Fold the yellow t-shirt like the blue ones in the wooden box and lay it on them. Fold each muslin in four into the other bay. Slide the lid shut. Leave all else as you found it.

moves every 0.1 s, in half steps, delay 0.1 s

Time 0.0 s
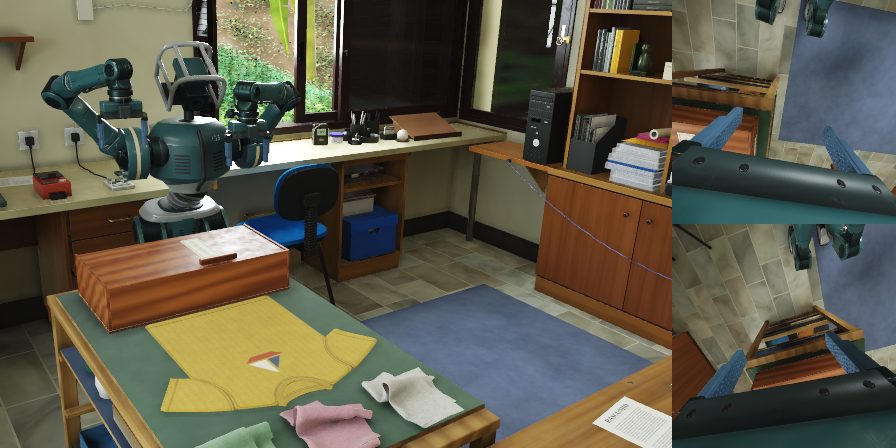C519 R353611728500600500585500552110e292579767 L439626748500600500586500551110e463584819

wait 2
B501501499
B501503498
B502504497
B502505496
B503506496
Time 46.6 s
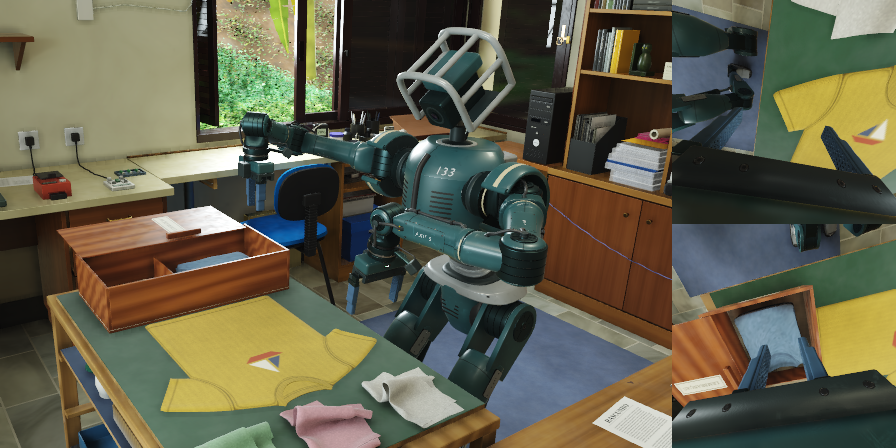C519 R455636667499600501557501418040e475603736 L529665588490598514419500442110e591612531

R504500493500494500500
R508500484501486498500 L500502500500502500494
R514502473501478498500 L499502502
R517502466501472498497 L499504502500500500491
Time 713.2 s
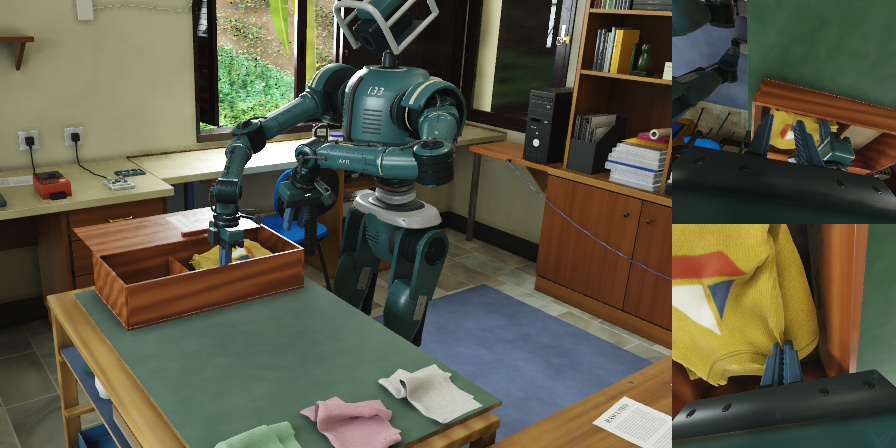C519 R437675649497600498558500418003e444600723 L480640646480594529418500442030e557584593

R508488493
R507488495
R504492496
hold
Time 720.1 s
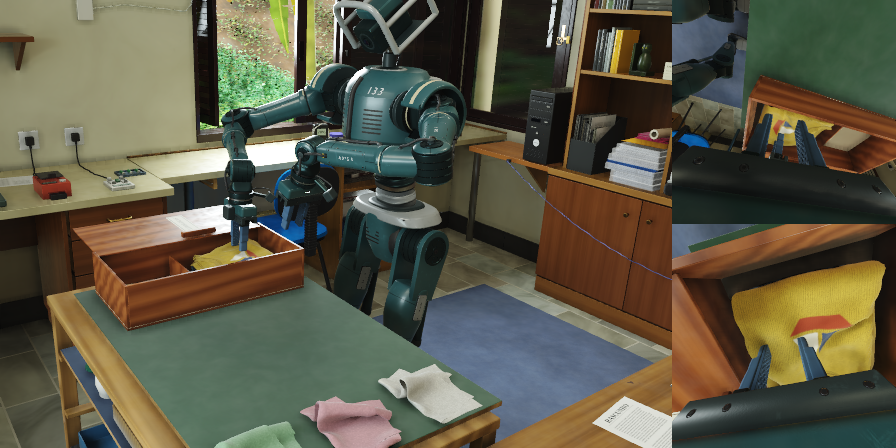C519 R442669683497600498558500418038e431597755 L479639645478594525425500433033e557584593

R498444499 L485484490497464496504
R498448499 L482482487497464496500
R496452500 L484482483497464496500
R493458501 L483482476497464496500
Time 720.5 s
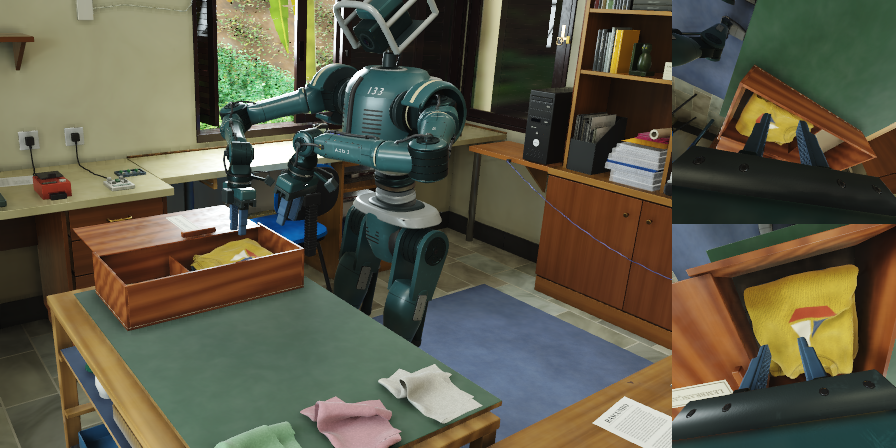C519 R441656682497600497558500419038e429592757 L475634642474595516448500414037e554582594

R490460502499500502500e493474510 L485482472497464496500
R487464503498500504500 L486482466499464497500
R484466505497500505500 L488484462499464497503
R484466505496500504500 L489484459498462495500
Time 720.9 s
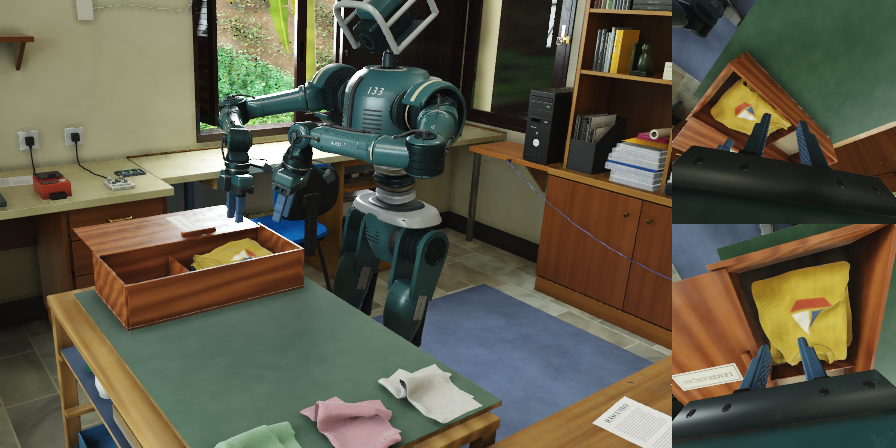C519 R439648683495600496558500419038e428587759 L472631634474596508473500404037e553580594

R482466504 L489484459498464495500e490482502
R483468503498500504500 L487488460499464497500
R484466501497502505500 L487492460499464497500
R482466500497502505500 L487492460499464497500
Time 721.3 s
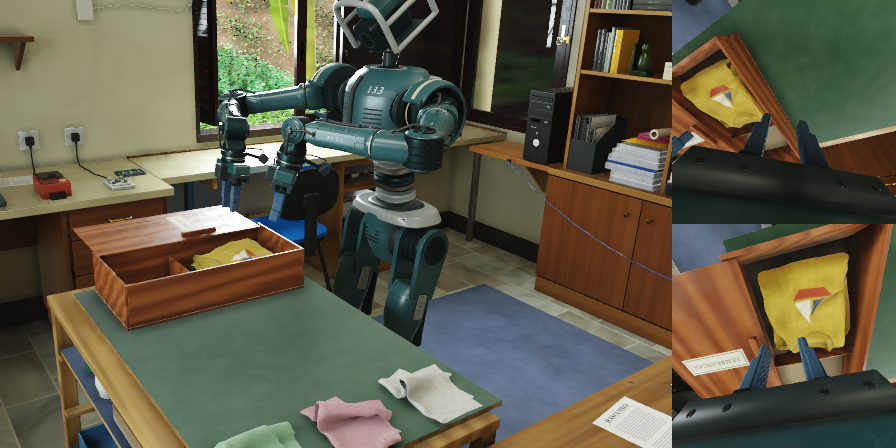C519 R435640684492599494558500418038e427583761 L469628626476597500501500400040e551577594

R479468501497500505500 L487490460501464498500
R480468499496500504500 L487492460501462498500
R479468496496500504500 L485494459499462497500
R477468497497500505500 L485494459499464497500
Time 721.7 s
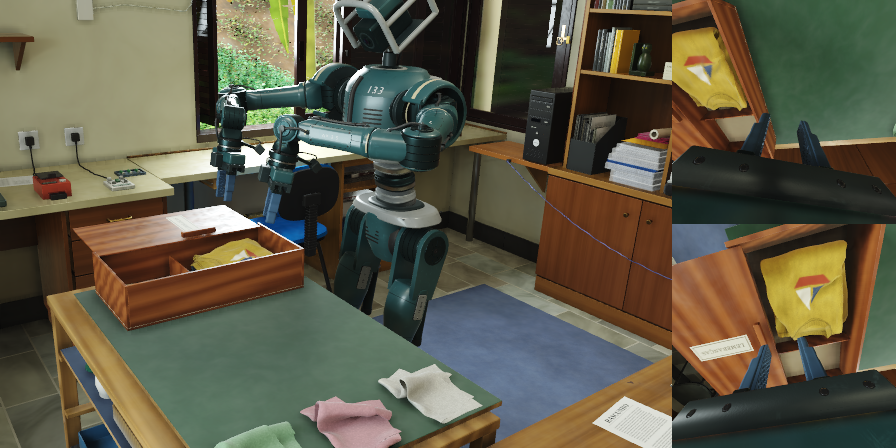C519 R431633684488599491558499418038e427580763 L466626617479597494529500404040e549576594

R475470496497500505500 L485496459501466498500
R476472495496500504500 L487496460501466498500
R479476496496500504500 L488498462500470500500
R484482496498500504500 L490498470500478500500e490490502
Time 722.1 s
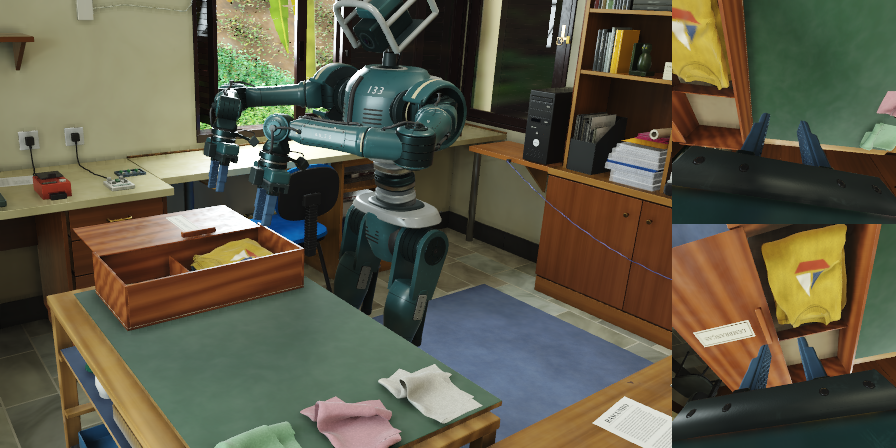C519 R426628683485598488558499418038e427578763 L464626609482598490549500413040e547576595

R487486498e499490497 L495500479500484500500
R495492497499500502500 L496498489500490500500
hold
hold
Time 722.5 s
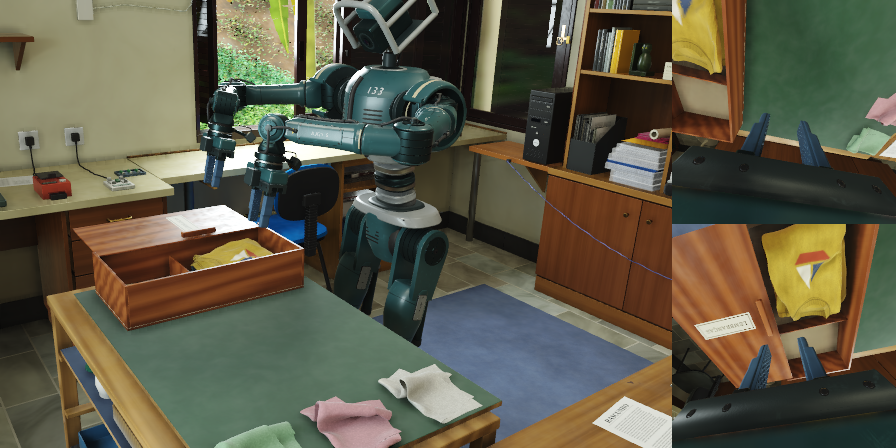C519 R424625682483598488558500418038e426577764 L463625606483598488558500418040e545574595

hold
hold
B500502500
B500505500
B500508500
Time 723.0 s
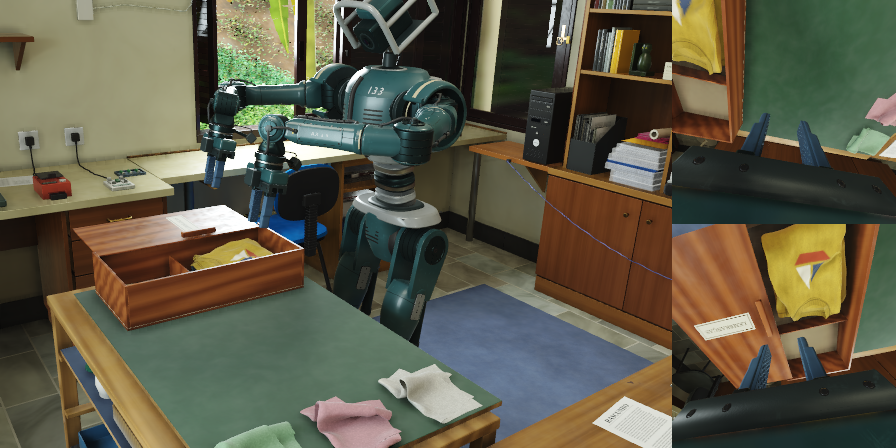C519 R424626682483598487558500418038e427577763 L463625605483598488558500418040e545574595

B500512500
B500516500
B500519500
B500522500
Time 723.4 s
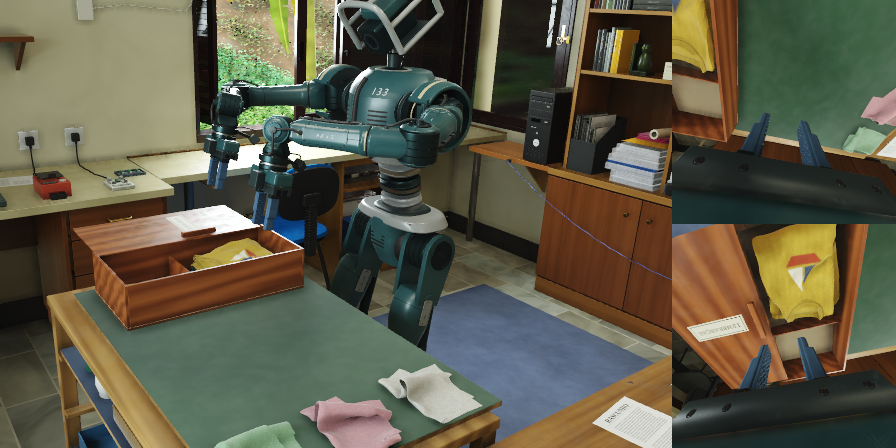C519 R428626676483598488558500418038e431577758 L467625600483598488558500418040e549574589

B500524500
B500527499
B501530499
B501532500
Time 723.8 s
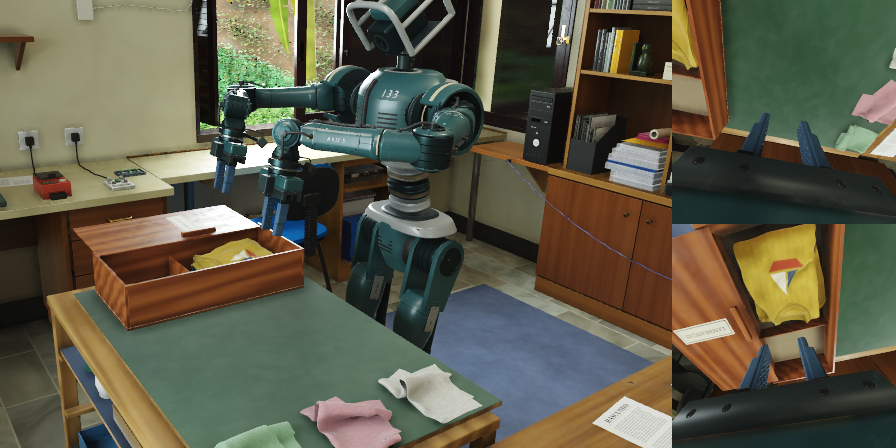C519 R435626667483598488558500418038e437577748 L473625590483598488558500418040e556574580

B500534500
B500535500
B500537500
B500538500
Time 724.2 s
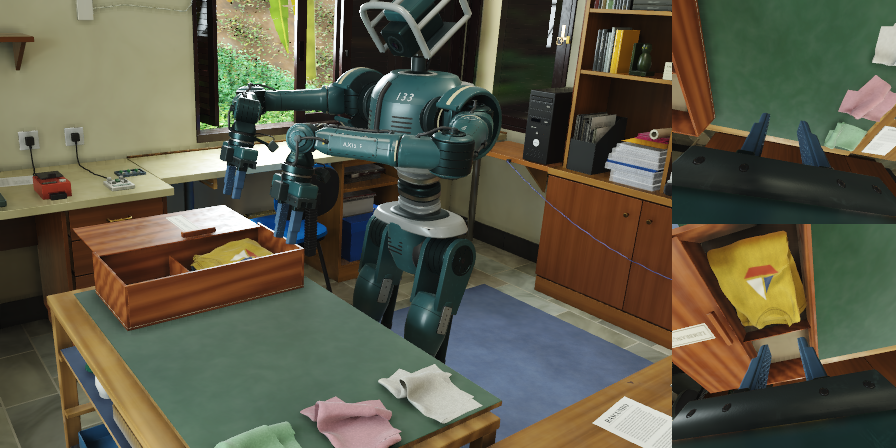C519 R443626655483598488558500418038e446577736 L482625578483598488558500418040e564574567

R498500499 B500539499
B501539499
L500500500 B501539500
B500539500
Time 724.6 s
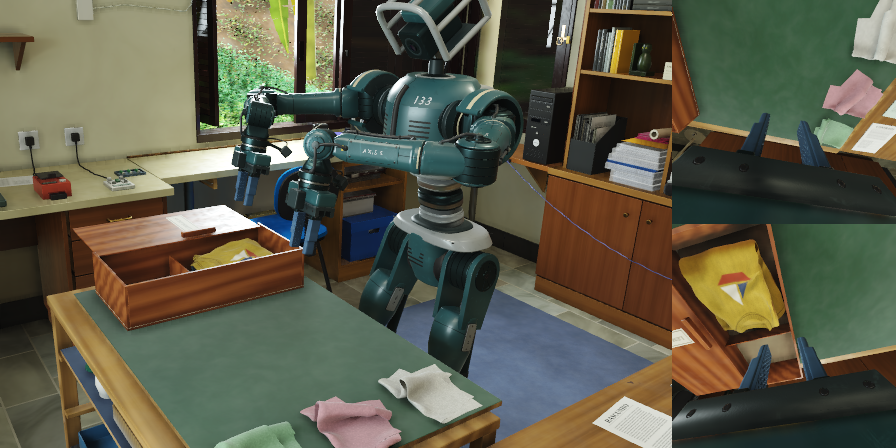C519 R452626641483598488557500418038e455577722 L491625564483598488557500418040e574574553

B500538500
B500537500
B500536500
B500535499
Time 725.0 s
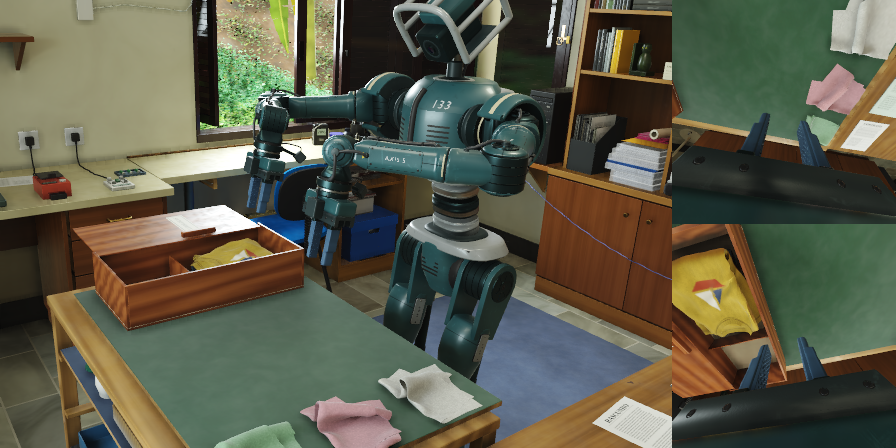C519 R462626627483598488557500418038e465577709 L500625550483598488557500418040e583574540

B501534499
B501531500
B500529500
B500526500
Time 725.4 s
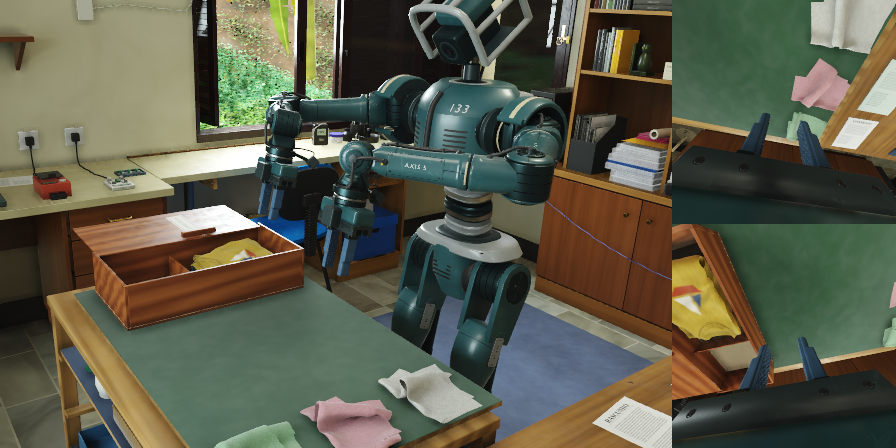C519 R469626617483598488557500418038e471577700 L507625540483598488557500418040e589574531

B500524500
B500521500
B500518500
B500514500
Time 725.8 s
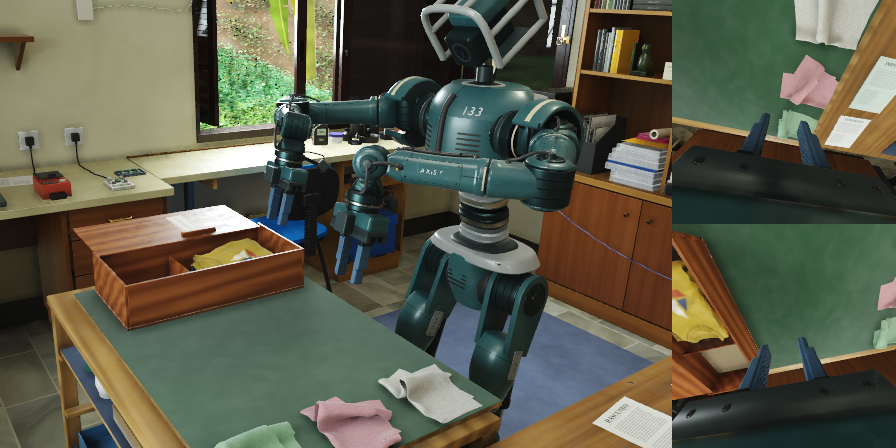C519 R475626608483598488557500418038e478577690 L513625531483598488557500418040e596574521

B500511500
B500507500
B500504500
hold
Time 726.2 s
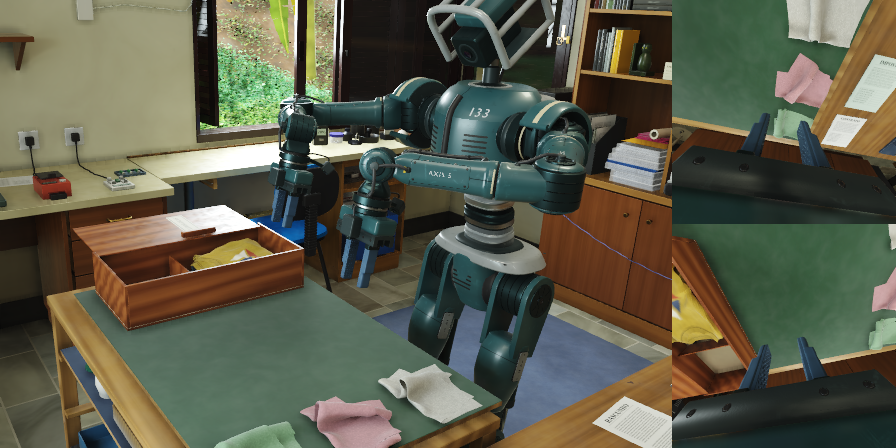C519 R477625605483598488557500418038e480577687 L515625529483598488557500418040e598574518

hold
hold
hold
hold
R507500490499496502500 L502500496500506500500
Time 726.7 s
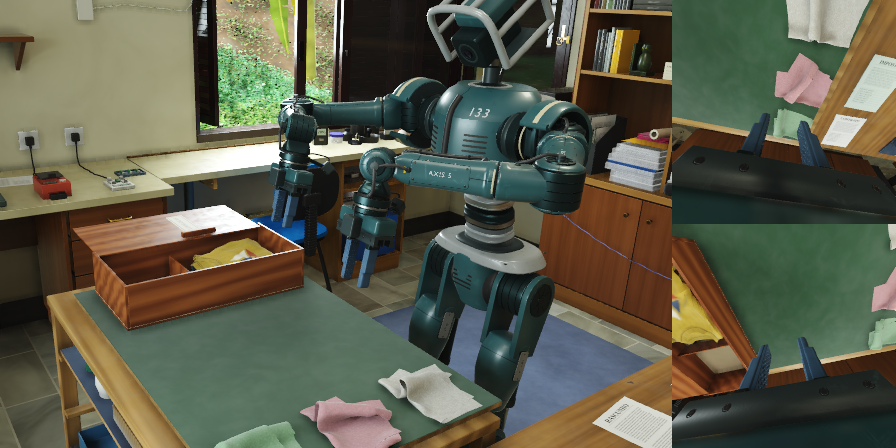C519 R477626606483598488557500418038e480577687 L515625529483598488557500418040e598574518

R515500479499490502500 L506500492501512498500
R524500465499484502500 L512500486501520498500
R531500455498480504500 L513502482502526496500
R538500447496474504500 L514502480502530496500
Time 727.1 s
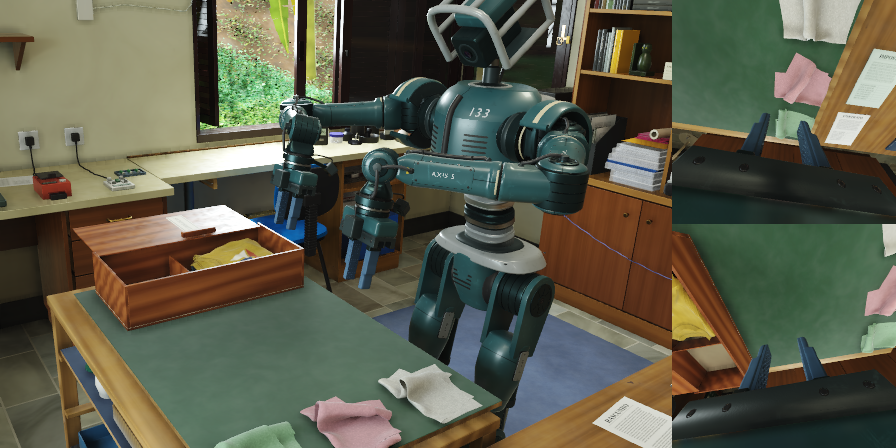C519 R481625600483597485564500423038e480577681 L517625527483598491548500412040e601574517

R540502444496472504500 L515500479502532496497
R540502442496472504500 L515500479502534496500
R540502442496474504500 L515502479502534496500
R540502444496474504500e508498457 L516504477500534496500
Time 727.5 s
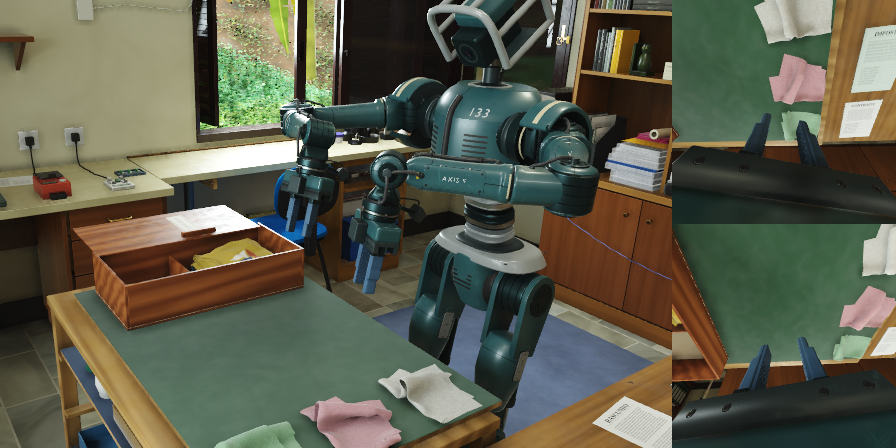C519 R489626588483596479579500438038e481578671 L520626522484599496525500403037e604575516

R540502444496474503497e510498458 L515502479500534496500
R539500446495474502500e512498454 L515502479500534496500
R539502446495474502500 L515504479500534496500
R536502446495474502500 L515504479500536496500
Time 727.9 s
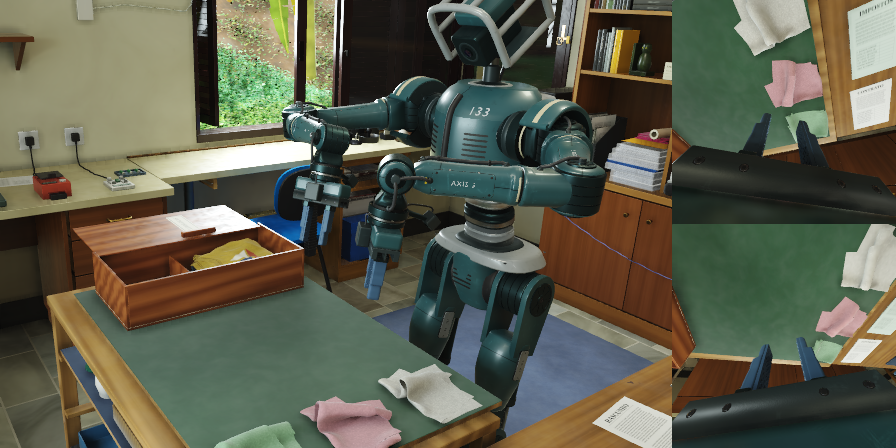C519 R496626577486595473588500452035e483578664 L523626518486599500503500400037e606575516

R536500446495476502500 L515500479500536496497e505490498
R535502448496476503500 L515502479500534496500
R534502450496476503500 L513502479497534496500
R534504450495476502500 L514504480497534496500
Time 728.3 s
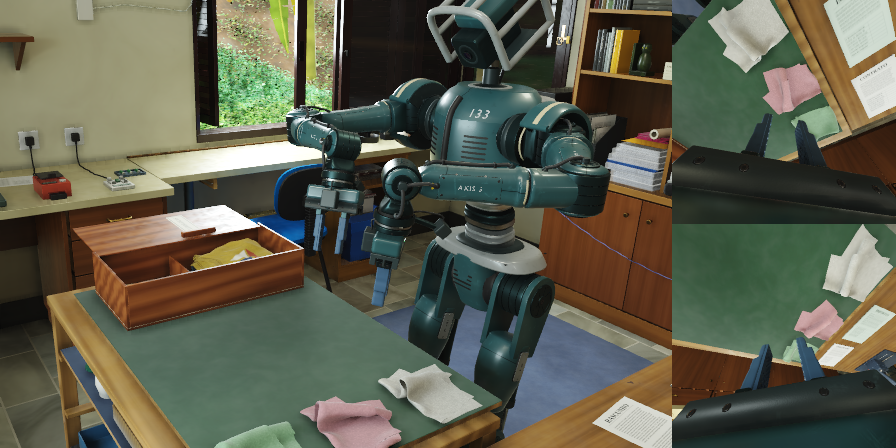C519 R505627564490594468596500472035e488579652 L526627513490599503473500404034e607574516

R534504450495476502497 L514504480497534496500
R533504452496478500500 L513504479500534496500
R533502452496478500500 L513504478498534495500
R531504451495478502500e523496463 L513504479497534496500
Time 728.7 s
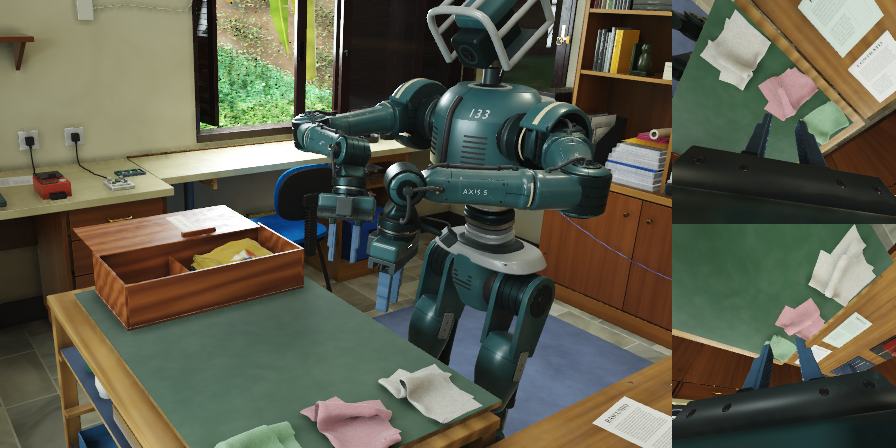C519 R512627555495593464599500487032e491580646 L529627509493600504452500412034e608575516

R531504451495478502500e526496462 L513504479496534498500
R532504454497478501500 L513506479497534496500
R531506455498478499500 L512506477497534496497
R530506454496478500500 L511508479497534496500
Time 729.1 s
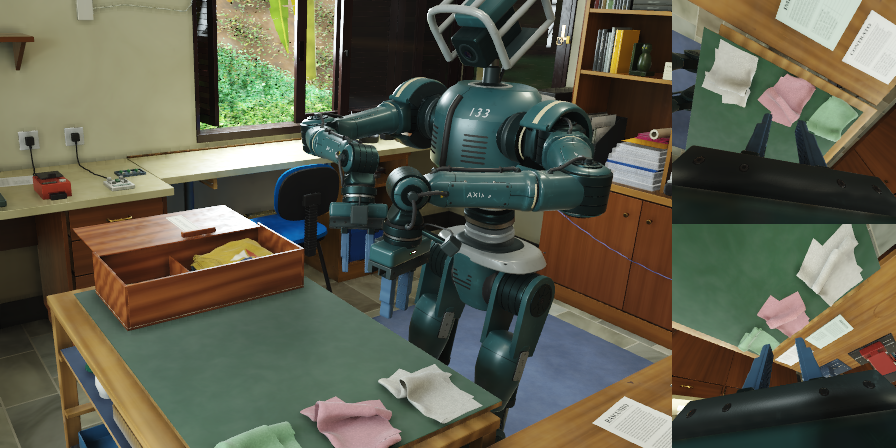C519 R520629543502592461600500506032e499581636 L532629504497600503429500429033e608574516

R527506455496480500497 L511506479496534498500
R527506460496482500500 L510506480496532498500
R522504464497484501500 L509504482496528498500
R516504472498488499500 L506504488496522498500
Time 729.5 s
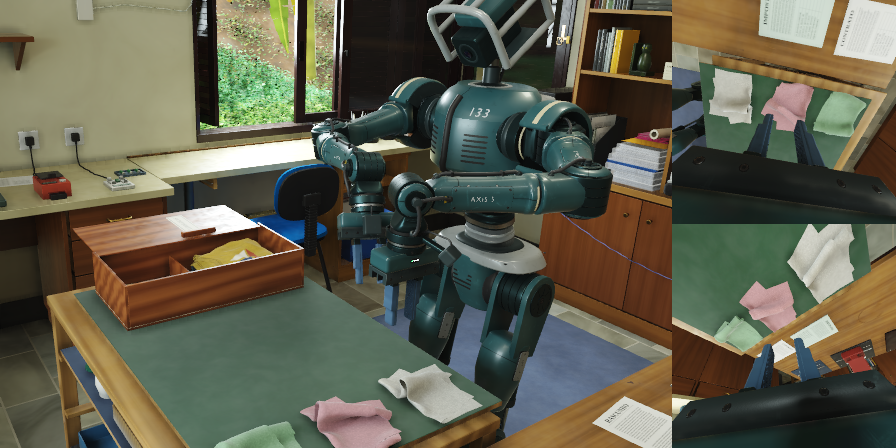C519 R526630534509591459598500521029e505582629 L534630499499600501414500449031e608575515

R512504481498490499500 L505504491498516499500
R507502490
hold
hold
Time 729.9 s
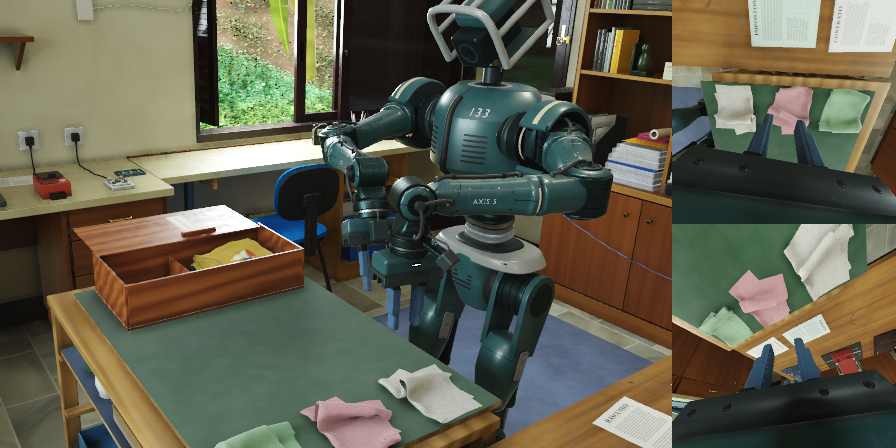C519 R528630531512591459596500526029e508583627 L535631497500600500410500457031e608575515

hold
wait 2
R500506500e500502500 L500506500e500502500
R500518500e500514500 L500518500e500514500
R500532500e500528500 L500532500e500528500
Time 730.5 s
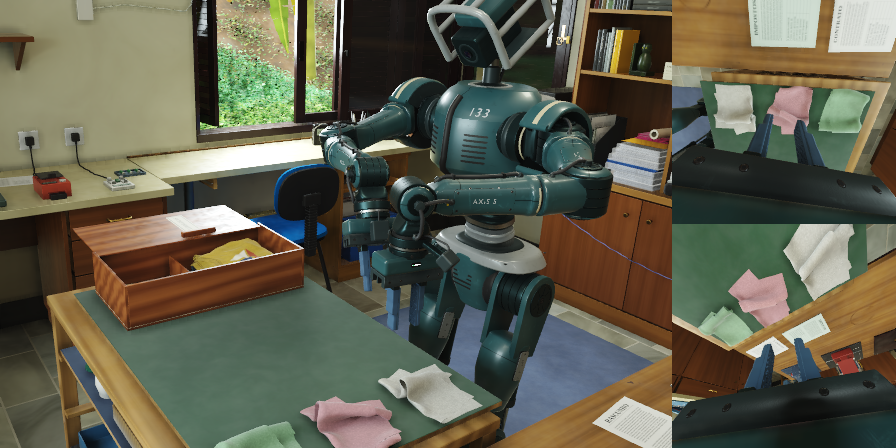C519 R528631531511591459596500526029e508584627 L535631498500600500410500457031e608576515

R500544500e500540500 L500544500e500538500
R500546500e500542500 L500546500e500540500
R500542500e500540500 L500542500e500540500
R500538500e500538500 L500538500e500538500
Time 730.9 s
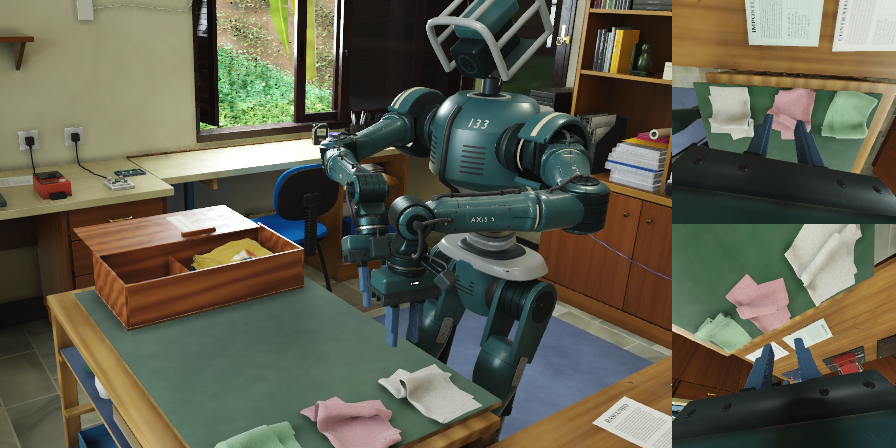C519 R528641531511591459596500526029e508593627 L535641498500600500410500457031e608585515

R500536500e500538500 L500536500e500538500
R500538500e500538500 L500538500e500538500
R500536500e500538500 L500536500e500538500
R500538500e500538500 L500538500e500538500
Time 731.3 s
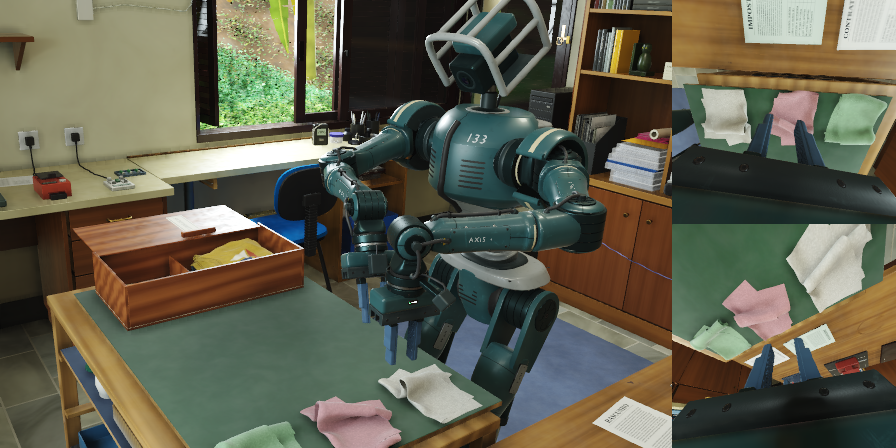C519 R528648531511591459596500526029e508599627 L535648498500600500410500457031e608591515

R500538500e500538500 L500536500e500538500
R500538500e500538500 L500538500e500538500
R500538500e500538500 L500538500e500538500
R500536500e500538500 L500538500e500538500
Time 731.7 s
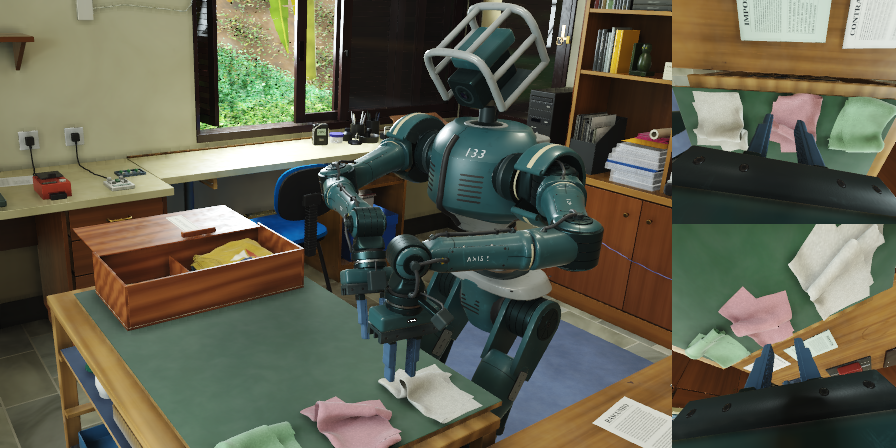C519 R528657531511591459596500526029e508609627 L535657498500600500410500457031e608601515

R500536500e500538500 L500538500e500538500
R500538500e500538500 L500538500e500538500
R500538500e500536500 L500536500e500538500
R500532500e500534500 L500532500e500534500
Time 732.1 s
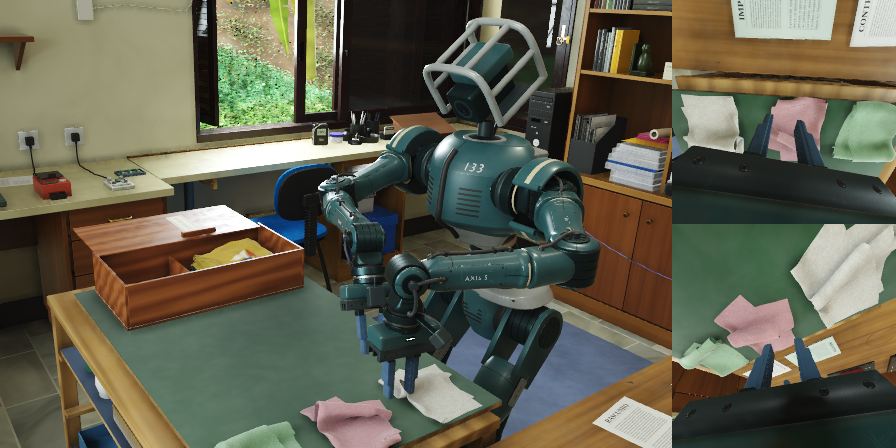C519 R528664531511591459596500526029e508615627 L535664498500600500410500457031e608607515

R500520500e498528499 L500522500e500528500
R500510500 Le500518500
hold
hold
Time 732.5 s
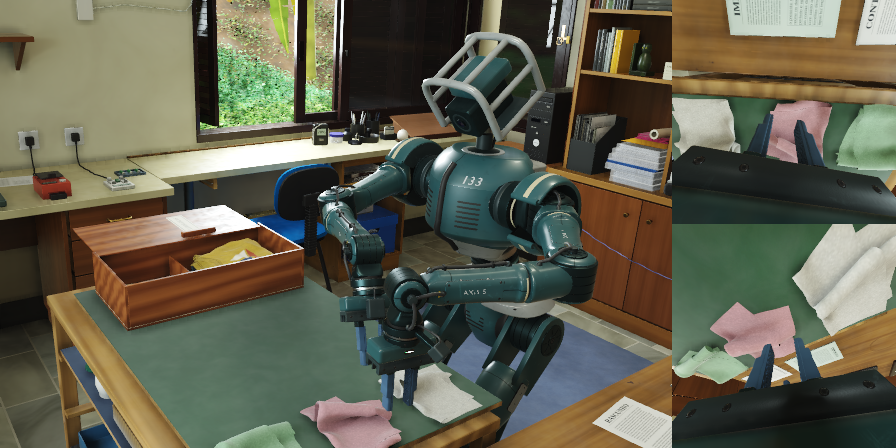C519 R528669530511591459596500526029e508621627 L535669498500600500410500457031e608613515

hold
hold
R500500500500506500500
R500502500498514499500
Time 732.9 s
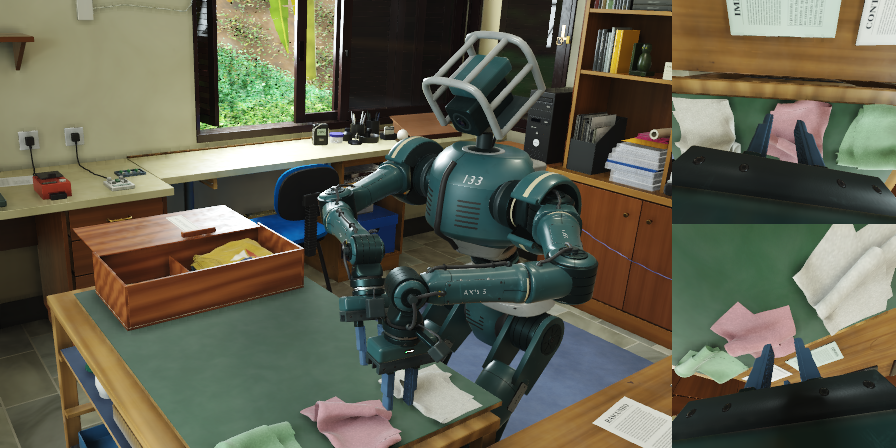C519 R528669530511591459596500526029e508621627 L535669498500600500410500457031e608613515

R501504498498522499500
R501508498498528499500
R502512496497532501500
R501518498497534501500
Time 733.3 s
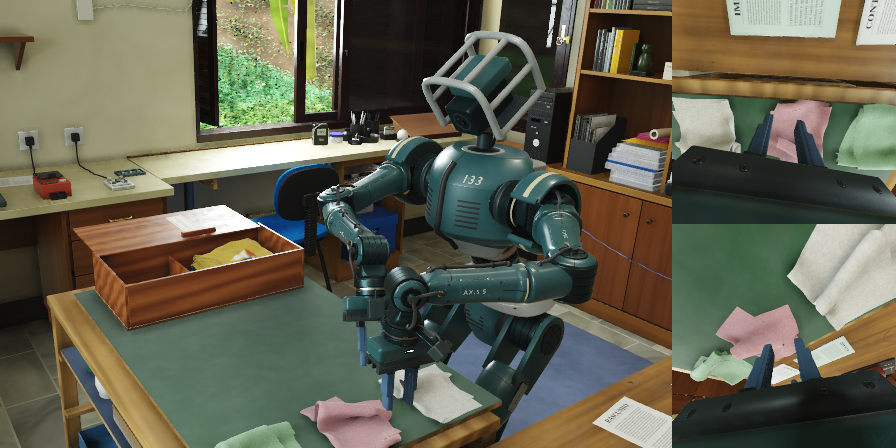C519 R528670530505590457599500511029e508621627 L535669498500600500410500457031e608613515

R502520496498532499500
R500524496498532499500
R500526496497532501500
R502526496497530501500
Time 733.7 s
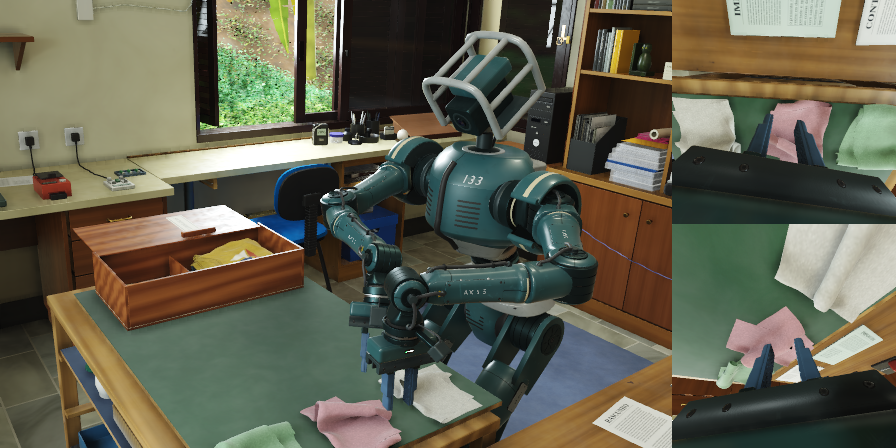C519 R528675529492589456599500483029e511623625 L535669498500600500410500457031e608613515

R500528496500528500500
R500532496500526500500
R500534496500524500500
R498534495500520500500
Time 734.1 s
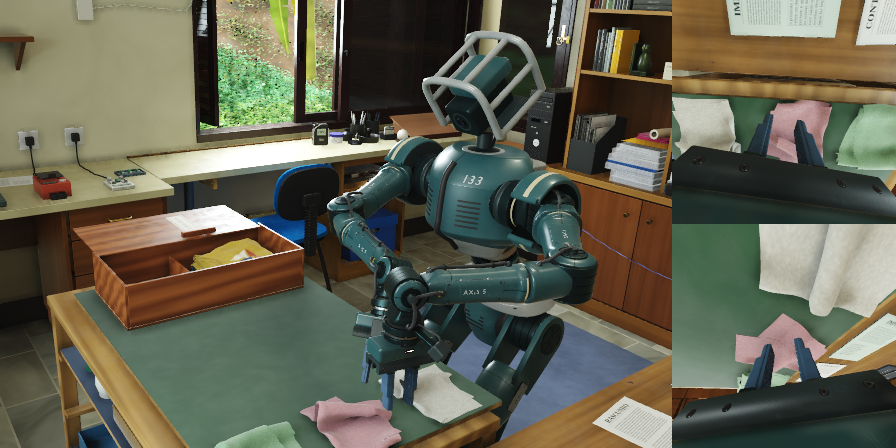C519 R528682528483589458593500463029e515626622 L535669498500600500410500457031e608613515

R497530496500516500500e518510491
R499522497500510500500e512506495
Re504498496
hold
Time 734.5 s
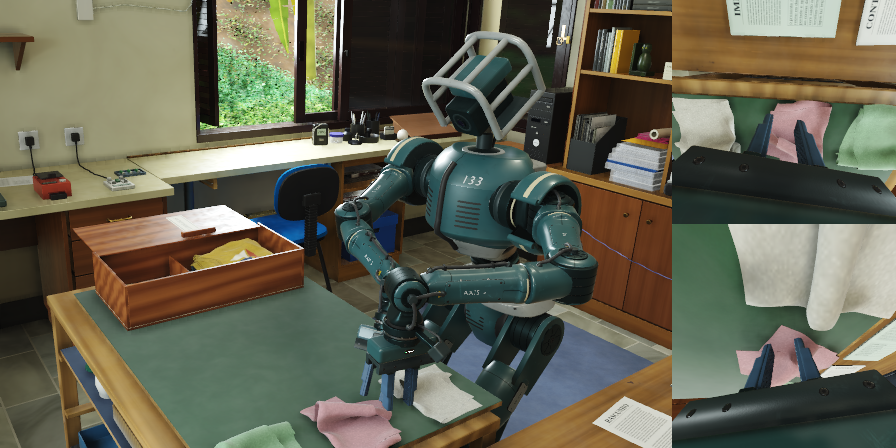C519 R528687528479589460589500454029e518628621 L535669498500600500410500457031e608614515

hold
R503500499498500499500
hold
R500502500
